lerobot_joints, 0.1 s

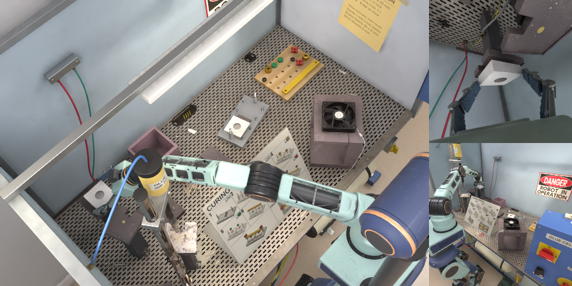R joints -37 61 -15 47 43 31 -39, 752 500 283, 52 53 -67, -71 70 1, 111. Torso joints 375. Base. Camera -102 620 1746, 42 -30 -86, -70 -71 -9
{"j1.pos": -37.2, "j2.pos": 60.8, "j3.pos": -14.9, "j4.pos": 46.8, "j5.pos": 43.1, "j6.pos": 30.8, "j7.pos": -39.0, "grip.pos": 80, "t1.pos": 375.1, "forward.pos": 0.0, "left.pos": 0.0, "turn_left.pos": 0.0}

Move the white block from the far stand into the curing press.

{"j1.pos": -37.4, "j2.pos": 60.1, "j3.pos": -16.0, "j4.pos": 45.3, "j5.pos": 42.2, "j6.pos": 32.9, "j7.pos": -37.2, "grip.pos": 73, "t1.pos": 375.2, "forward.pos": 0.0, "left.pos": -0.2, "turn_left.pos": 0.0}
